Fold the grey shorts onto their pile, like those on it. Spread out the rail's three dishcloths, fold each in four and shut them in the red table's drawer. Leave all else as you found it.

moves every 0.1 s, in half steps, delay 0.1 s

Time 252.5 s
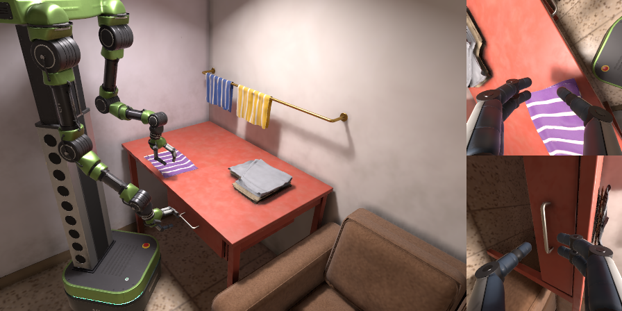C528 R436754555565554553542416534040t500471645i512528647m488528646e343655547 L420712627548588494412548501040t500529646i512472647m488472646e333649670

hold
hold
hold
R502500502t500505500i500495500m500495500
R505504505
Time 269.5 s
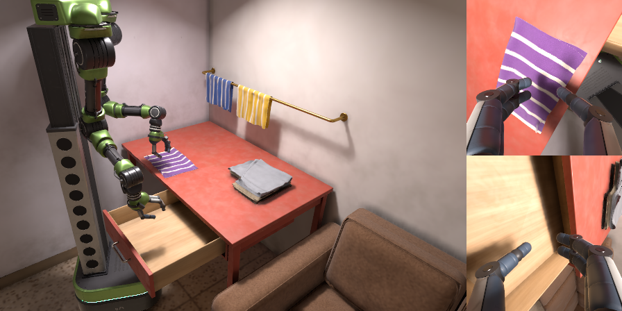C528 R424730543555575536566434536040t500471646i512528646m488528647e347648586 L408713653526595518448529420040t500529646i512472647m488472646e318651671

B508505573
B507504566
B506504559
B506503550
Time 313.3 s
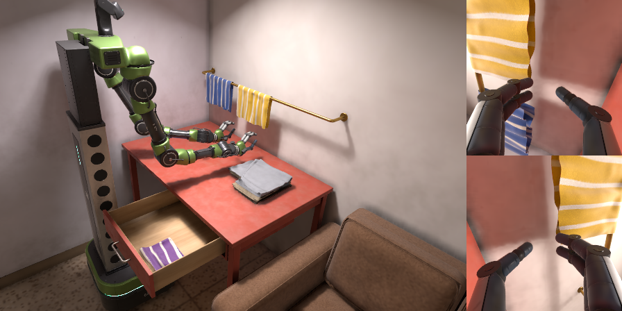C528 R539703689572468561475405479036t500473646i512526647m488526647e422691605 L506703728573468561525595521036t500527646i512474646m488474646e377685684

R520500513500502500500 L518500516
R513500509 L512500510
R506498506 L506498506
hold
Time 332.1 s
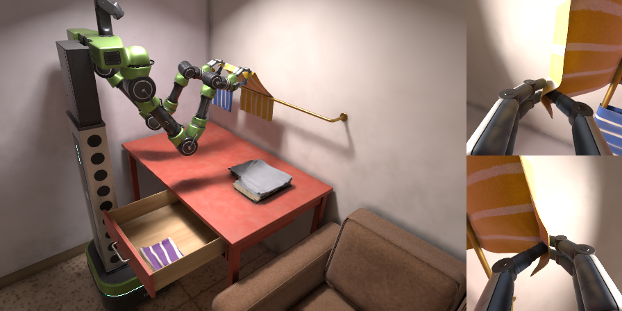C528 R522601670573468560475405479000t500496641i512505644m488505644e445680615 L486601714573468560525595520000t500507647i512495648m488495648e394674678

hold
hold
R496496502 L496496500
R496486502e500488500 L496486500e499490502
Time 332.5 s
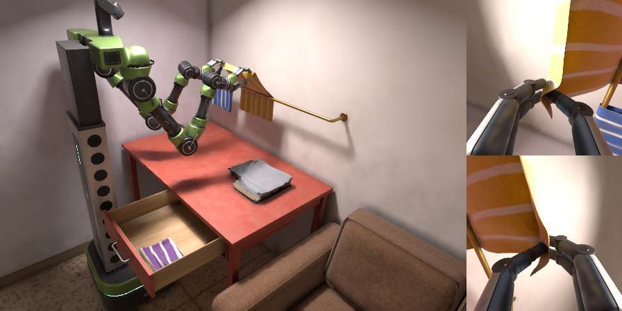C528 R522601670573468560475405479000t500496641i512505644m488505644e444680615 L486601714573468560525595520000t500507647i512495648m488495648e394674678

R496474500e500476500 L494474501e499476502
R496460500e498462499 L494460501e499462502
R496450500e502452501 L494450501e502452501
R496438500e507444504 L496440500e506444502
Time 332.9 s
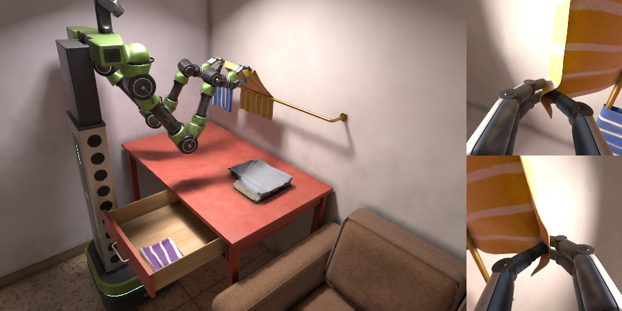C528 R522597670573468560475405479000t500496641i512505644m488505644e445676615 L486597714573468560525595520000t500507647i512495648m488495648e394671678

R497436501e511442505 L497436501e509442501
R497444501e505446503 L497442501e504446500
R497448501e502450501 L497448501e502450501
R496448500e500450500 L497450501e499450502
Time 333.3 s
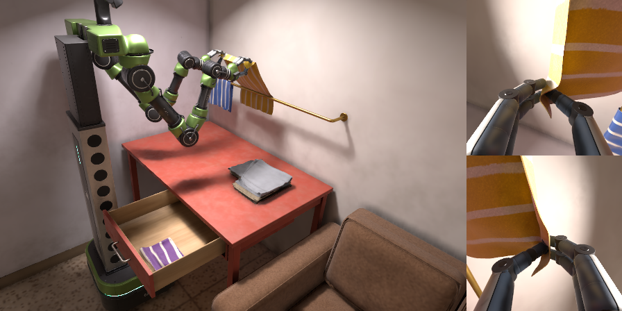C528 R522587670573468560475405479000t500496641i512505644m488505644e446667616 L486587714573468560525595520000t500507647i512495648m488495648e396661678

R496446500e502448501 L496448500e499450502
R496444500e502448501 L496446500e502448501
R496448500e500450500 L496448500e499450502
R496448502e500450500 L497448501e499450502
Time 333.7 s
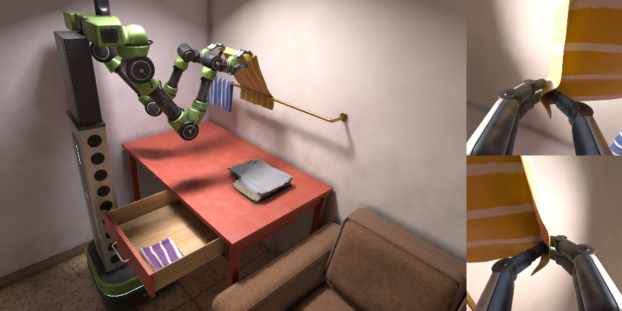C528 R522578670573468560475405479000t500496641i512505644m488505644e446658616 L486578714573468560525595520000t500507647i512495648m488495648e396652678

R496448502e500450500 L496448502e499450502
R496448502e500448500 L494448501e499450502
R496448500e498450499 L494448501e499450502
R496448500e500450500 L496448500e499450502
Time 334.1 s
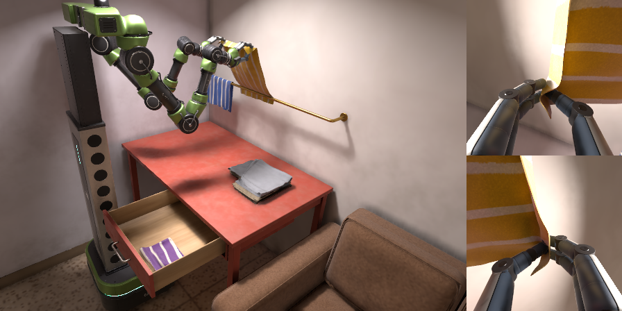C528 R522569671573468560475405479000t500496641i512505644m488505644e446649616 L486569714573468560525595520000t500507647i512495648m488495648e396643678

R496448500e500450500 L496448500e500450500
R496448500e500450500 L497448501e502450501
R496448500e500450500 L497448501e499450502
R496452500e497452498 L497452501e496452502
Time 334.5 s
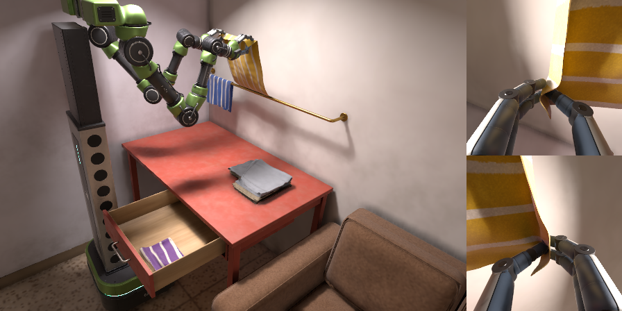C528 R522559670573468560475405479000t500496641i512505644m488505644e446638616 L486559714573468560525595520000t500507647i512495648m488495648e395632678

R497460501e492456495 L494460501e492456502
R496472500e492468495 L494472501e492468502
R494484501
hold
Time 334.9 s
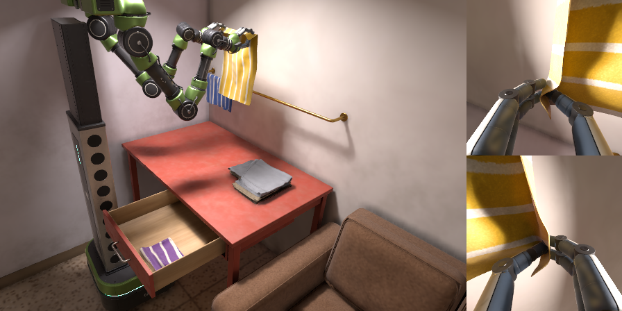C528 R522553670573468560475405479000t500496641i512505644m488505644e445632615 L486553714573468560525595520000t500507647i512495648m488495648e394626678

L497498501
hold
hold
hold
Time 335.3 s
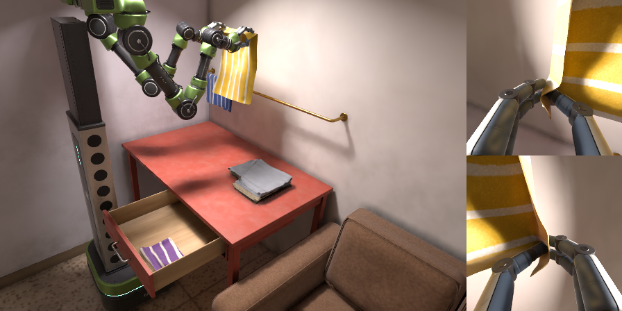C528 R522552671573468560475405479000t500496641i512505644m488505644e444631615 L487552714573468560525595520000t500507647i512495648m488495648e394626678

hold
hold
R496494500 L496494500
R498490499 L496488500
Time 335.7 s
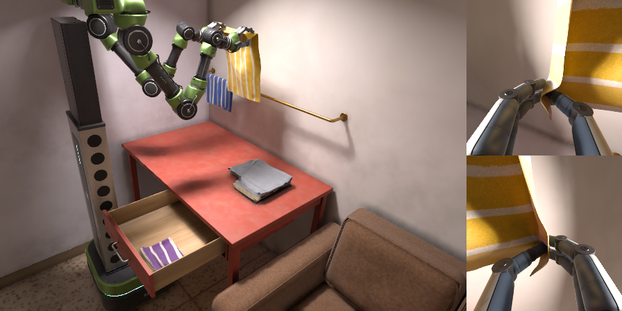C528 R522552670573468560475405479000t500496641i512505644m488505644e444631615 L486552714573468560525595520000t500507647i512495648m488495648e394626678

R498482499 L496482500
R498478499 L494478501
R496472500 L494474501501500498500
R494470498 L493472500
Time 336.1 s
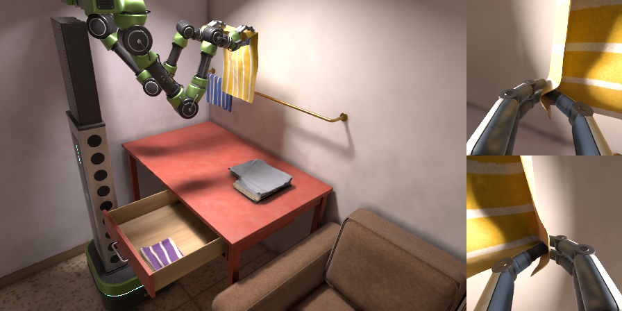C528 R523550670573468560475405479000t500496641i512505644m488505644e446630616 L486550714573468560525595520000t500507647i512495648m488495648e396625678

R492472497 L491474499
R489476495 L488476497
R481482493 L480480494
R472486492 L471486493
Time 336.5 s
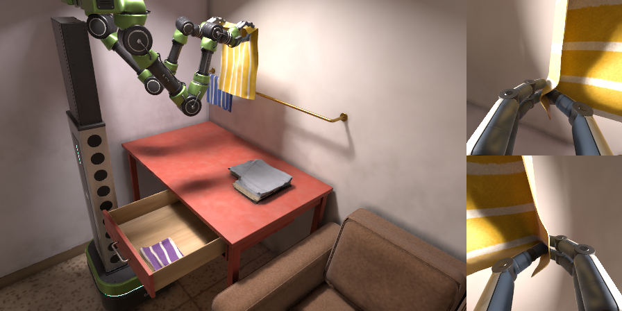C528 R522546670573468560475405479000t500496641i512505644m488505644e450627618 L486546713573467560525595521000t500507647i512495648m488495648e398622678

R472494496498500499500 L471496498
R476504504497500501500 L475506505497498501500
R481520511496500502500 L481522511496498502500
R484538518 L484538518
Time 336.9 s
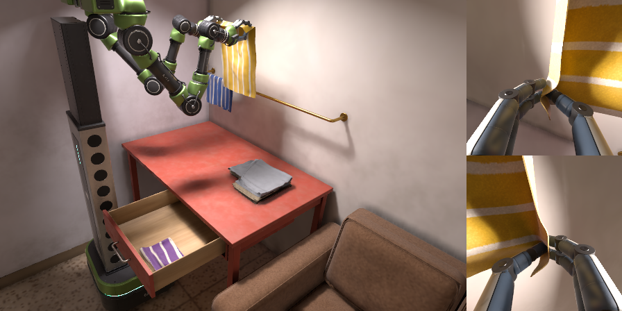C528 R518545669573468561475405480000t500496641i512505644m488505644e449627618 L482545713573468560525595521000t500507647i512495648m488495648e398623677

R484554521498498503500 L484554521498500503500
R482564521498500503500 L482566521498500503500
R482572521497500505500 L480572520497500505500
R479574522497500505500 L479574522495500504500
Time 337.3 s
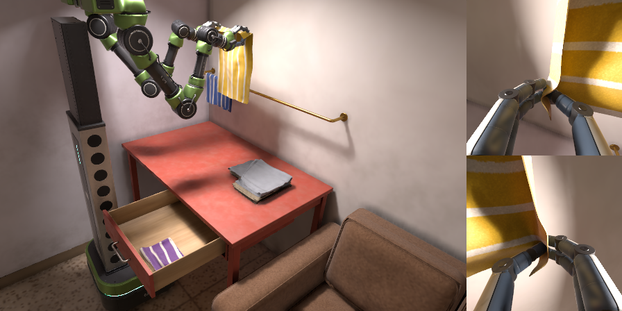C528 R516555673574471561478404482000t500496641i512505644m488505644e439634616 L479555717573471561523596519000t500507647i512495648m488495648e389630680

R482572521495500504500 L480572523495500504500
R482568524495500504500 L482568524
R482562524495500504500 L482564524497500505500
R481558526497500505500 L483558527497500505500
